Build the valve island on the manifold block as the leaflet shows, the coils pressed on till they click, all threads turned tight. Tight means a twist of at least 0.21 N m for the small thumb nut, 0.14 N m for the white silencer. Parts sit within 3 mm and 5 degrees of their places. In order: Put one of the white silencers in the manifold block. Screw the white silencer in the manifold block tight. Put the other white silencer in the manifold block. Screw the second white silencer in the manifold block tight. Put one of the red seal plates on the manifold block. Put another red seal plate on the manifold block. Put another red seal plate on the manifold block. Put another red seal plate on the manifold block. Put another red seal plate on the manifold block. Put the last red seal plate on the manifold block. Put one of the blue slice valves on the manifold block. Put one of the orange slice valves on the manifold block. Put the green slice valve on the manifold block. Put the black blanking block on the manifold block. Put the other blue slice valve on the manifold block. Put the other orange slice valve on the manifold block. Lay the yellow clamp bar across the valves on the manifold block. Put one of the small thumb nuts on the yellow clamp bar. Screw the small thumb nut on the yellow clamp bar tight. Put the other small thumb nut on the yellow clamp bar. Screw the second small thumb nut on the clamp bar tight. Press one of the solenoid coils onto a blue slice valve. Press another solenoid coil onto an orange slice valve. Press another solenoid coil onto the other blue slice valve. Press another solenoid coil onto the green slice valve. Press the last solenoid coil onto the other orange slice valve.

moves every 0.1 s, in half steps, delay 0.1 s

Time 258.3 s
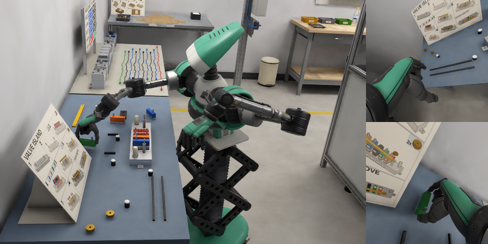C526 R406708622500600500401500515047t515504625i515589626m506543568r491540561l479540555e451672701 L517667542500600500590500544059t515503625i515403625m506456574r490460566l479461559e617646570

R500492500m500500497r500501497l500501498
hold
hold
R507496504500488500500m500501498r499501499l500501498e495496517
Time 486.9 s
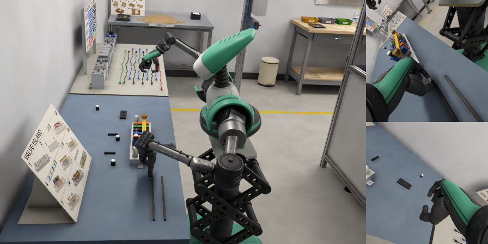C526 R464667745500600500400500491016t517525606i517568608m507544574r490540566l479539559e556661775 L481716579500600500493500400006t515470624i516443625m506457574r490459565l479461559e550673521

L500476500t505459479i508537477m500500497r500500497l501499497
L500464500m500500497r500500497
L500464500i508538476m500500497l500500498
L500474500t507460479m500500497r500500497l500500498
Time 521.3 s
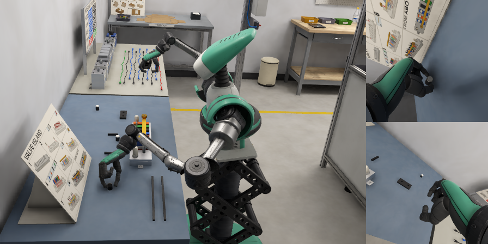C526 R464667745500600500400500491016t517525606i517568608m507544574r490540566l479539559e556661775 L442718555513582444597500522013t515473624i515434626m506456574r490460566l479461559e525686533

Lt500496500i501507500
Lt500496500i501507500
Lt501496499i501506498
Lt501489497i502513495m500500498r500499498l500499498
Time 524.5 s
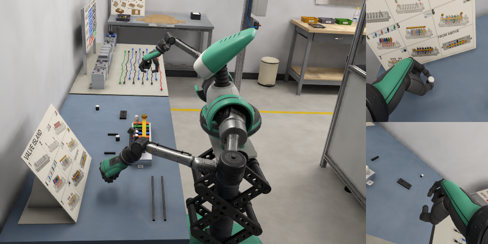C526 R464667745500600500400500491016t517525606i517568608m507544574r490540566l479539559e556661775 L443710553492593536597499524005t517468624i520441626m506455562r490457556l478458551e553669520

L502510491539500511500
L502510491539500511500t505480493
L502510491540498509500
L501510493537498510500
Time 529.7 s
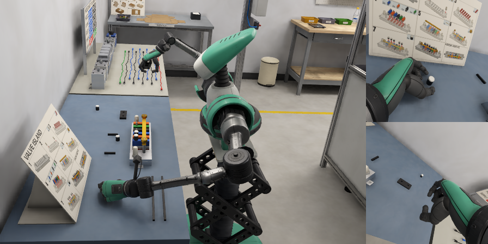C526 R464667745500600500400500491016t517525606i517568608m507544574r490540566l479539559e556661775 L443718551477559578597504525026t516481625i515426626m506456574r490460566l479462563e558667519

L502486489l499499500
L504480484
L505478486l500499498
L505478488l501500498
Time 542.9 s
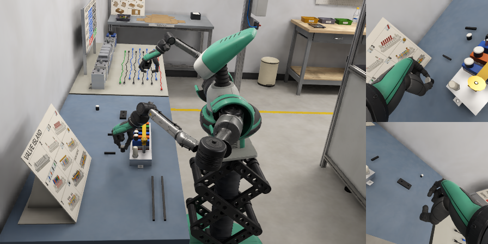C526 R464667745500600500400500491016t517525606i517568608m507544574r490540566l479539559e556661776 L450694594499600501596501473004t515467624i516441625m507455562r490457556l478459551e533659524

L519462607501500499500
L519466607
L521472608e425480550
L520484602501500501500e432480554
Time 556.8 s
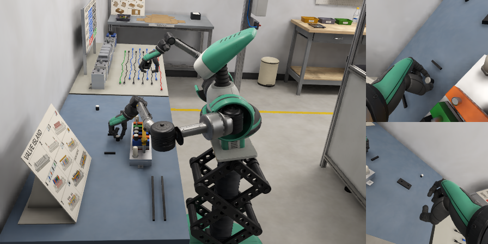C526 R464667745500600500400500491016t517525606i517568608m507544574r490540566l479539559e557661775 L436716651500600500598500479007t515469625i515439626m506456574r490460566l478461559e492667565

Lt503471488i505527487m500500497
L500490500m500500497r500500497l501500497
L500474500i504528487m500500497r500500497
L500464500t504472488m500500497l501499498
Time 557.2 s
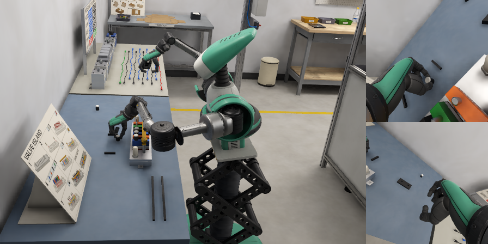C526 R464667745500600500400500491016t517525606i517568608m507544574r490540566l479539559e557661775 L436715651500600499598500480004t515467624i517440626m506456571r490460563l479461556e492667565

L500464500i505527487m500500497r500500497l500500498e499478499
L500474500
L500488500m500500497r500499497l500500498
L500496500
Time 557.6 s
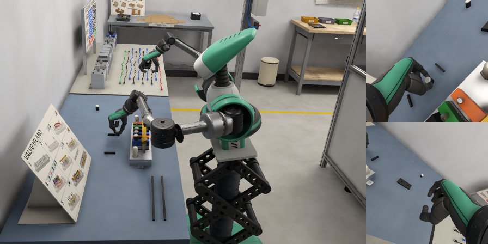C526 R464667745500600500400500491016t517525606i517568608m507544574r490540566l479539559e557661775 L436709651500600499598500479004t515467624i516440626m506456568r490460559l479461554e491663565

Lm500500497
Lm500500497r499499499l500499499
L510490501
L523474502501502501500
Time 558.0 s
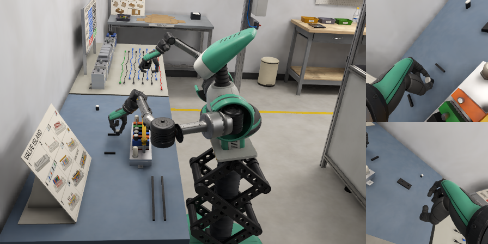C526 R464667745500600500400500491016t517525606i517568608m507544574r490540566l479539559e557661775 L436708651500600499598500479004t515467624i516440626m506456564r490459557l479460552e491663565

L541452505501504501500m500499499r500499499l500499499
L561432507503504500500
L570424509501506499500
L568428508500506500500e504464493
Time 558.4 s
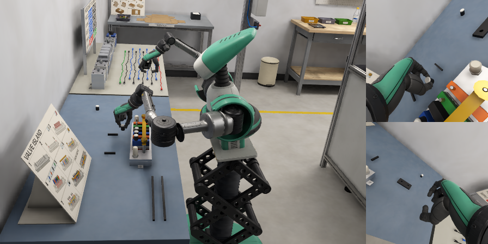C526 R464667745500600500400500491016t517525606i517568608m507544574r490540566l479539559e557661775 L444699652499600501597501477004t515467624i516440626m506455563r490458556l478459551e492660563

L558450507500504500500e503470497
L548480506e501486499
L531498504501502499500
L516502501
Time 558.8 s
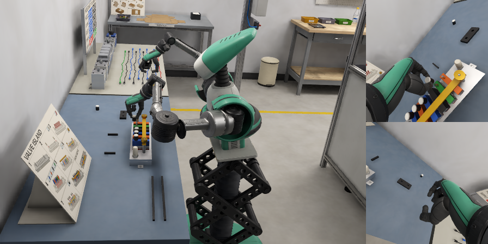C526 R464667745500600500400500491016t517525606i517568608m507544574r490540566l479539559e556661776 L456689653498600501597502475004t515467624i516440626m506455562r490458556l478459551e493655562

hold
L501500501
hold
hold
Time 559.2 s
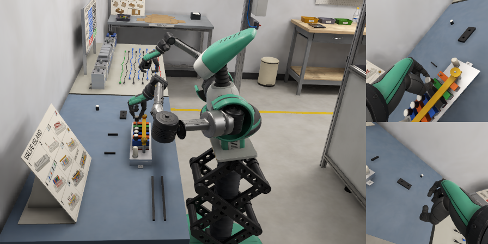C526 R464667745500600500400500491016t517525606i517568608m507544574r490540566l479539559e556661776 L458689653499600502597502474004t515467624i516440626m506455562r490458556l478459551e493655561

hold
L500500500499502499500
L501502501
L500504503500502500500
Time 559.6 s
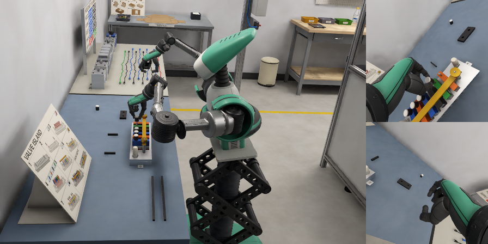C526 R464667745500600500400500491016t517525606i517568608m507544574r490540566l479539559e556661776 L458689654499600501596501473004t515467624i516440626m506455562r490458556l478459551e493655561

L500506503
L500506500
L501506499
L501508499
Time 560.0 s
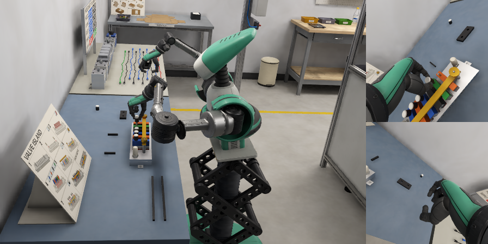C526 R464667745500600500400500491016t517525606i517568608m507544574r490540566l479539559e556661776 L458691654499600502596501473004t515467624i516440626m506455562r490458556l478459551e493656562

L500510500
L500510500
L500510500
L500508500
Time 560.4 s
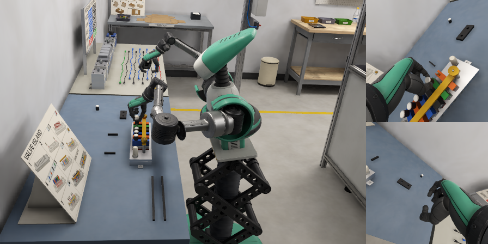C526 R464667745500600500400500491016t517525606i517568608m507544574r490540566l479539559e556661776 L458693654499600502596501473004t515467624i516440626m506455562r490458556l478459551e493657561

hold
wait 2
L501502499
L501506499
L500510500
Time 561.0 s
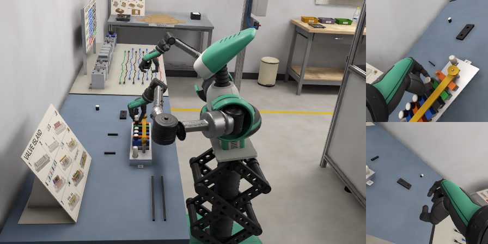C526 R464667745500600500400500491016t517525606i517568608m507544574r490540566l479539559e556661776 L458694654499600502596501473004t515467624i516440626m506455562r490458556l478459551e493657561

L500510500
L500510500
L500510500
L500512500
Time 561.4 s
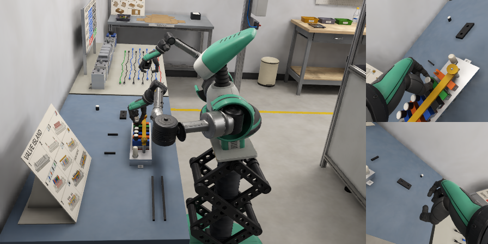C526 R464667745500600500400500491016t517525606i517568608m507544574r490540566l479539559e556661776 L458696654499600502596501473004t515467624i516440625m506455562r490458556l478459551e493659561

L500516500
L500520500
L501524499
L501526499
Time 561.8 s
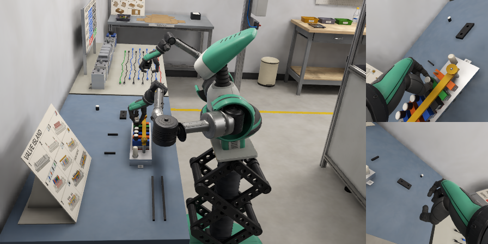C526 R465667745500600500400500491016t517525606i517568608m507544574r490540566l479539559e556661775 L458696654498600502596502473004t515467624i516440625m506455562r490458556l478459551e493659561

L497500500500500500500
L499500499500500497500
R497500500
L500502500
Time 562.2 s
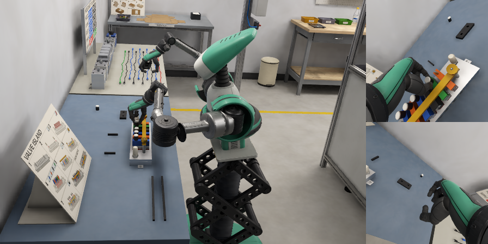C526 R464667745500600500400500491016t517525606i517568608m507544574r490540566l479539559e556661775 L458696654499600502596502473005t515467624i516440625m506455562r490458556l478459551e493659561

hold
hold
hold
Rt500499503i499503504
Rt501491512i498512513
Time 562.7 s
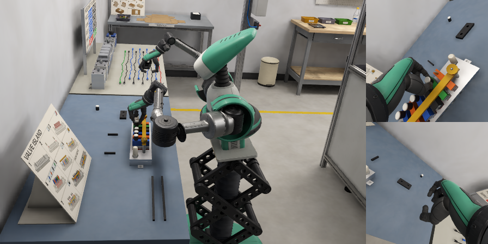C526 R464667745500600500400500491016t517525606i517568608m507544574r490540566l479539559e556661776 L458696654499600502596502473004t515467624i516440625m506455562r490458556l478459551e493659561

Rt500477517i498526516
Rt499469513i499528511
Rt498473504i500522502
Rt498485499i501511498
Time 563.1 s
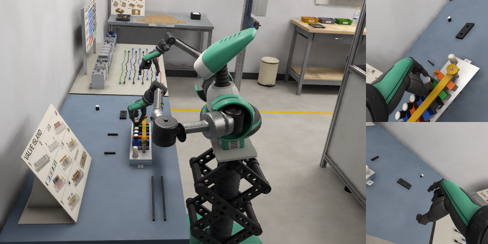C526 R464667745500600500400500491059t517498624i515599625m507544574r490540566l479539559e556661776 L458696654499600502596502473004t515467624i516440625m506455562r490458556l478459551e493659561

hold
Ri500503499
hold
hold
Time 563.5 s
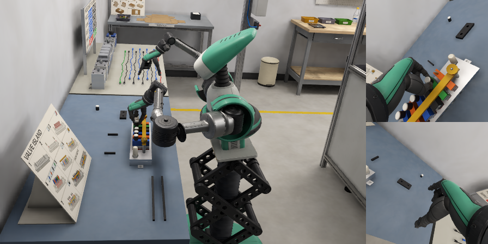C526 R464667745500600500400500491070t515488623i515603625m507544574r490540566l479539559e556661776 L458696654499600502596502473004t515467624i516440625m506455562r490458556l478459551e493659561

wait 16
L500500500
hold
hold
hold
hold
R481510497t500510501i500495501 Lt502484495i503516494r500499500
R460524493t500516501i500490501 L501502499499500499500t500499500i500502500r500500499
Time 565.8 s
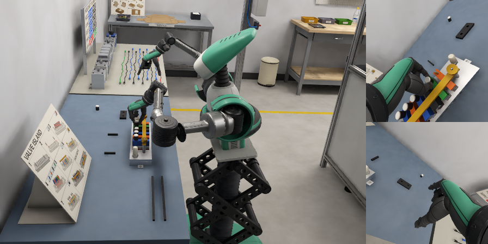C526 R464667745500600500400500491071t515488623i515605624m507544574r490540566l479539559e556661776 L458696654499600502596502473004t515467624i516440625m506455562r490458556l478459551e493659561

R434540489500502500500t500516501i500488501 Lt500501500i500499500r500501500
R416550486500504500500t500514500i500491499 Lt500501500i500499500r500501500
R403558485t500514500i500491499 Lt500502499i500499499
R397562482501504501500t500513500i500489500 L500498500t500502500i500498500r500499500
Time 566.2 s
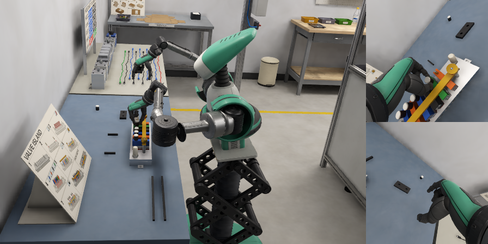C526 R452674743501600500400501492046t515506624i515591626m507544574r490540566l479539559e548658776 L458696654499600502596501473008t515469624i515438626m506455562r490459556l478459551e493659561

R396562481500504503500t500512500i500487500 L501478499t500508500i499492500m500500502r500500503l500501502
R397562482500504503500i500488500 L500460494t500506500m500501507r500501503l501502505
R396562484t500501500i500495500 L498456479i500495500m500501505r500501507l500501504
R396562484500504503500t500501500i500495500 L497462459500498500500t500501500i500499500m500501507
